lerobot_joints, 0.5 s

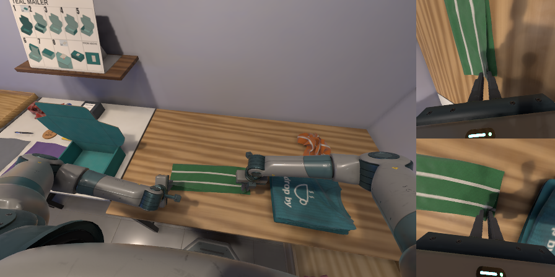R joints 60 29 -108 102 -128 66 80, 468 -119 834, 4 0 -100, 11 -99 0, 13. L joints 38 50 -104 119 -6 -74 16, 424 267 833, 55 7 -83, -83 -9 -55, 12. Torso joints 933. Base. Head 10 52. Camera 129 14 1651, 60 11 -79, 17 -98 0
{"right_j1.pos": 59.9, "right_j2.pos": 28.9, "right_j3.pos": -108.0, "right_j4.pos": 102.1, "right_j5.pos": -128.1, "right_j6.pos": 66.4, "right_j7.pos": 79.9, "right_grip.pos": 10, "left_j1.pos": 38.5, "left_j2.pos": 49.9, "left_j3.pos": -104.4, "left_j4.pos": 119.4, "left_j5.pos": -5.9, "left_j6.pos": -73.5, "left_j7.pos": 16.3, "left_grip.pos": 9, "t1.pos": 932.7, "forward.pos": 0.0, "left.pos": 0.0, "turn_left.pos": 0.0, "pan.pos": 10.0, "tilt.pos": 52.1}

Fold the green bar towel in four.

{"right_j1.pos": 60.6, "right_j2.pos": 31.2, "right_j3.pos": -107.9, "right_j4.pos": 103.4, "right_j5.pos": -127.5, "right_j6.pos": 66.2, "right_j7.pos": 78.6, "right_grip.pos": 39, "left_j1.pos": 37.6, "left_j2.pos": 50.0, "left_j3.pos": -105.9, "left_j4.pos": 121.3, "left_j5.pos": -7.7, "left_j6.pos": -75.5, "left_j7.pos": 17.7, "left_grip.pos": 17, "t1.pos": 932.5, "forward.pos": 0.0, "left.pos": 0.0, "turn_left.pos": 0.0, "pan.pos": 10.0, "tilt.pos": 52.0}
